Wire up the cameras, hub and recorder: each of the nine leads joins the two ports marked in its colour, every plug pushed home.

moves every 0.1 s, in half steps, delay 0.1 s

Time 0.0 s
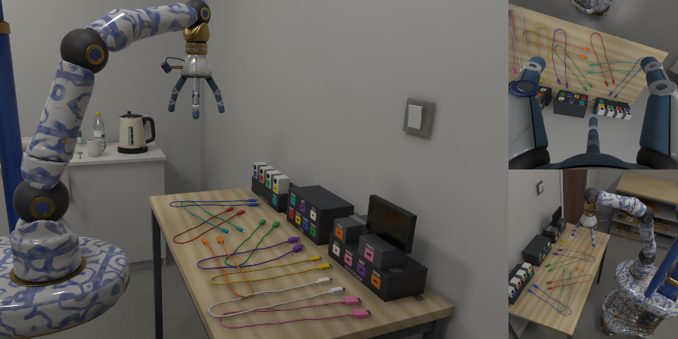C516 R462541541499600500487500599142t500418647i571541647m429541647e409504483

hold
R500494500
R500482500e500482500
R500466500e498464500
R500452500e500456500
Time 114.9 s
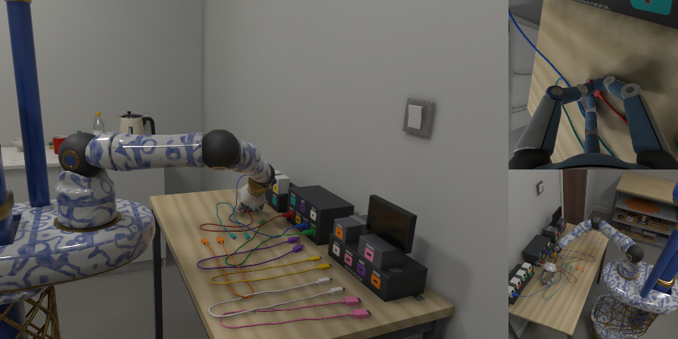C516 R499635600481571568519571432005t500494643i512502644m488502645e483556488

R500464500i484497492m516497492
R500462500
R500470500
R500482500
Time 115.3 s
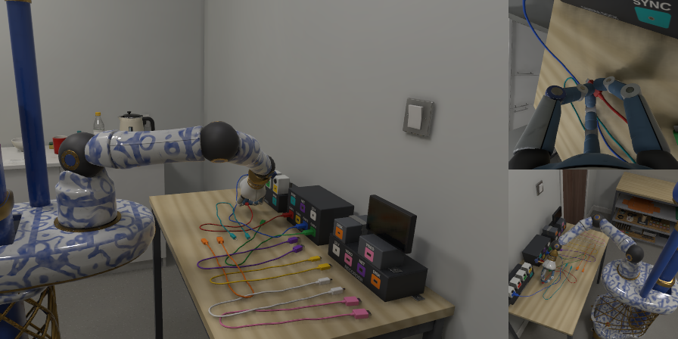C516 R499628600481571568519571432005t500494642i512502644m488502645e482552488

Rt500502499
hold
hold
R497490505500512500500e496484498
R494478515500526500500
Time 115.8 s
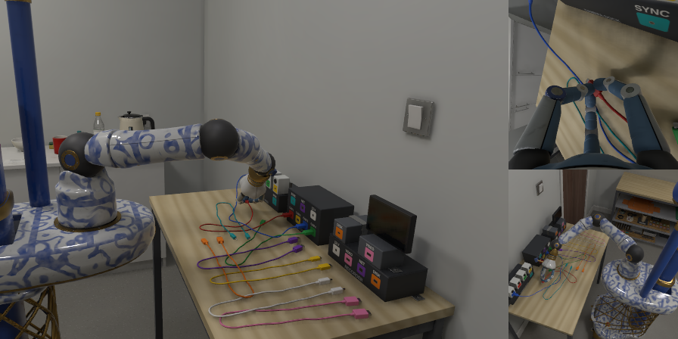C516 R499626600480571568519571432005t500494642i512502644m488502645e482550488

R489468530501546498500
R485466542501564498500m517498492
R479468548503574499500
R484470552504578497500i483497492e380358679
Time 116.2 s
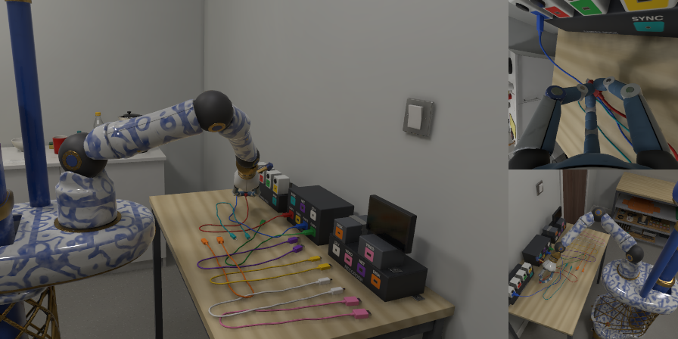C516 R497621606503571571497571429005t500494642i512502644m488502645e476530497

R491470552505578496500m517497491e372406668
R494474546502576496500e364442657
R490478545500570496500t500501500i483498491e360466643
R487480543500562496500
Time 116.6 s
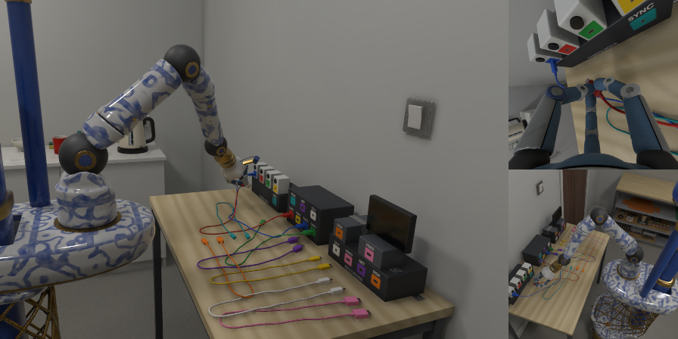C516 R494617617540569560460572444005t500494642i512502645m488502645e450508532

R488484541501560498500
R495488545501554498500
R505496547499546497500
R519510537498530499500
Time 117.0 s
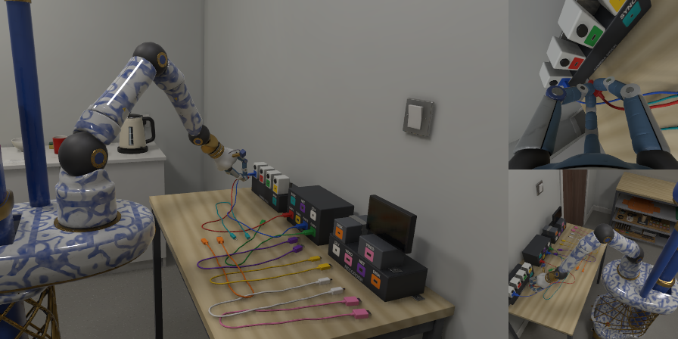C516 R494613626564568535440573469005t500494643i512502645m488502645e423511558

R529518526i482498491
R529512518500504500500
R521506511
R512502506
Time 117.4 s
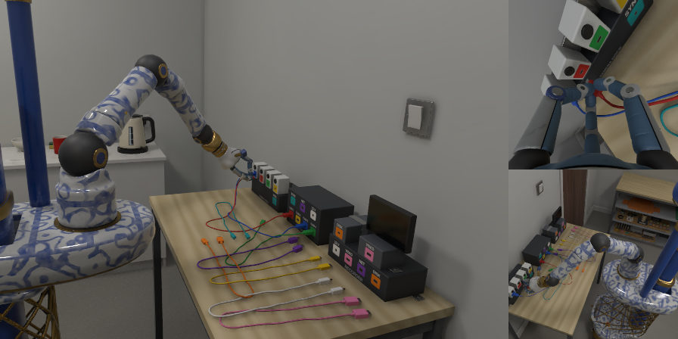C516 R499616630567569527436573474004t500494643i512502645m488502645e426517561

hold
Rm518498491
hold
hold
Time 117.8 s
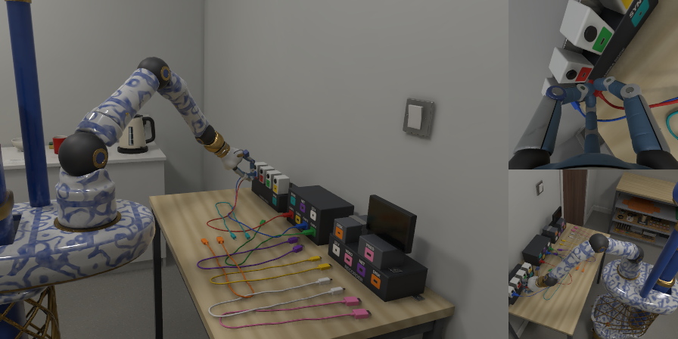C516 R501616631568569527436573474004t500494643i512502645m488502645e427518561

R505502503499498502500m517498491
R512504506498498504500t500500501
R517504507498500504500
R515504506498500504500i482499491m518497491
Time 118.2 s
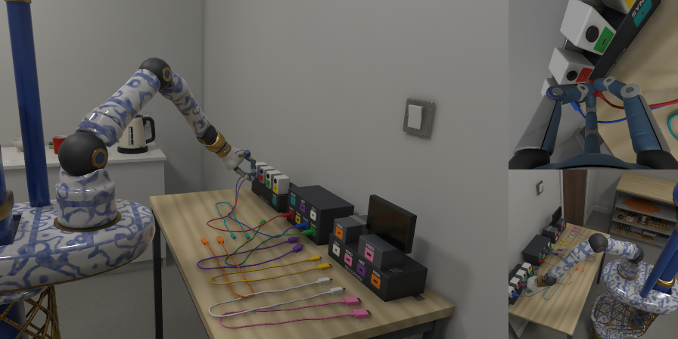C516 R502617632566569527436572473004t500494643i512502645m488502645e429519561

R513502505t500500499
R511500506
R512500504m518498491
R513500505t500499501
